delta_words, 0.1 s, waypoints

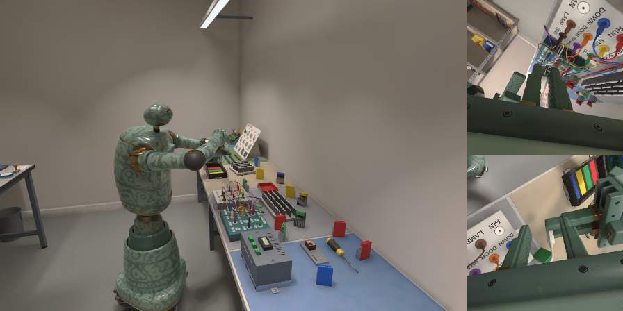R -114 474 1567, -16 76 63, 3 -64 77, 40. L -97 508 1606, -1 64 -77, 89 36 28, 11. Base. Camera 730, 0 28 96, 100 1 0

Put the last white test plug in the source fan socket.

R right 1 tipaway 0 L up 1 away 1 close 11 B500500500
